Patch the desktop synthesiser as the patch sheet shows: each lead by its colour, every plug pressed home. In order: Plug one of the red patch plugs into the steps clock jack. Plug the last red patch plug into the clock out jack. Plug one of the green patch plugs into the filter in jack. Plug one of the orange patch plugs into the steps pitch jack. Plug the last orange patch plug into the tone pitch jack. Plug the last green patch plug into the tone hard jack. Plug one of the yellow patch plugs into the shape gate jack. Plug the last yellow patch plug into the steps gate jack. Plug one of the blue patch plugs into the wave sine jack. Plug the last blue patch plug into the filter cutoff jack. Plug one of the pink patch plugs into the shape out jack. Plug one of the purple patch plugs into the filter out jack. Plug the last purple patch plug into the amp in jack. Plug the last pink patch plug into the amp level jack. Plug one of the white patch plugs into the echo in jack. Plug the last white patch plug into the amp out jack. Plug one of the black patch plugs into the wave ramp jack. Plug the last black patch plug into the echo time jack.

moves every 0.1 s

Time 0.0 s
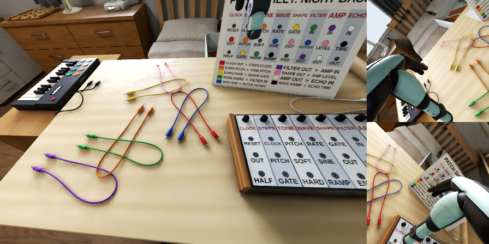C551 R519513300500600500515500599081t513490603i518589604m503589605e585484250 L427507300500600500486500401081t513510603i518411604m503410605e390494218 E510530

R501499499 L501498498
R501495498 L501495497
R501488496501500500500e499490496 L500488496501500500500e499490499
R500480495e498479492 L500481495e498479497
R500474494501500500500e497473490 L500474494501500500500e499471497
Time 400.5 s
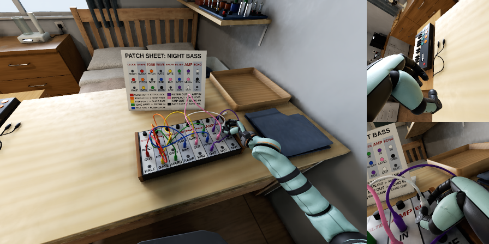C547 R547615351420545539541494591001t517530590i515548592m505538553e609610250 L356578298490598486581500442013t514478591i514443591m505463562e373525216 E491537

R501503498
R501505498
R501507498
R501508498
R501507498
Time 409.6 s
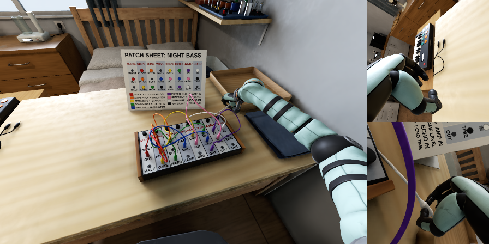C547 R561614386524595518441499581001t515528590i516547592m505537553e602575296 L356578298490598486581500442013t514478591i514443591m505463562e373525215 E491537

R501453498498502503500t502510495i502490494m500501499
R500454497495505507500t502512494i502488492
R500454494492508511500i502489493
R498456488491511515500
R495459482491513518500t501514493i502487491
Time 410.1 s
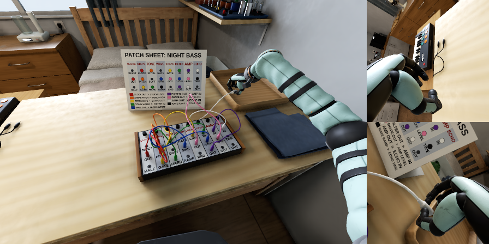C547 R560589382506600504453499588001t515529590i517547592m505538553e604564298 L356578298490598486581500442013t514478591i514443591m505463562e373525215 E491537

R493465474491514521500t502515491i502485489
R490472468491515523500t502517490i502484488
R489480463491516524500t503518489i503483487
R489487459493517526500t503517490
R491493457495517527500
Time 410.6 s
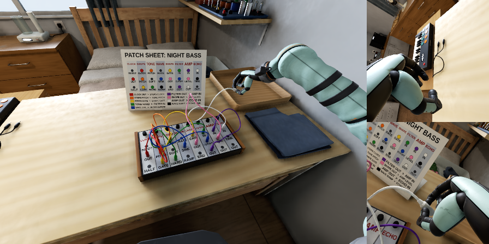C547 R553577362461592495483498599001t515529590i516547592m505538553e617559288 L356578298490598486581500442013t514478591i514443591m505463562e373525215 E491537

R493499455496516527500
R494504454498516527500
R494508454499516526500e524501453
R494513454500514524500e519512453
R493518455502512522500e512533454
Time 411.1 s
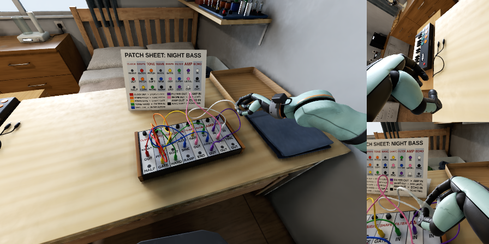C547 R548581339424565511514499599001t515529590i516547591m505538553e632560263 L356578298490599486581500441013t514478591i514443591m505463562e373525216 E491537

R493523458503511519500e502558454
R494529464503509516500
R493535477502506511500
R492539489501503505500
R492537496t503515491i503485489
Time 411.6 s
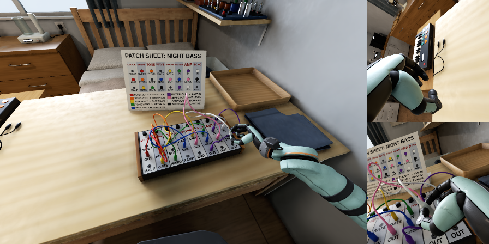C547 R544600326415547523526500597001t515529590i516547591m505538553e627591242 L356578298490598486581500442013t514478591i514443591m505463562e373525216 E491537

R494530500t503517490i504483487
R496522501500500500500
R498515500
R499507499t502516491i503485489
R500501499t502511494i503488492m500500499
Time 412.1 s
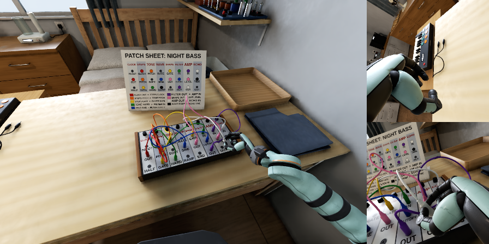C547 R542609327415547523526500597001t515529590i516547591m505538553e622598239 L356578298490598486581500442013t514478591i514443591m505463562e373525216 E491537

Rt501507497i502492495
hold
hold
hold
hold
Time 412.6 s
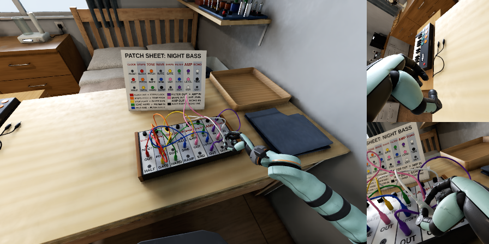C547 R542609327415547523526500597001t515528590i518546591m505538552e623598239 L356578298490598486581500442013t514478591i514443591m505463562e373525216 E491537

R499501498502500501500
R498503497503500502500
R497504497503500503500
R497504497504500503500
R497503497503500502500
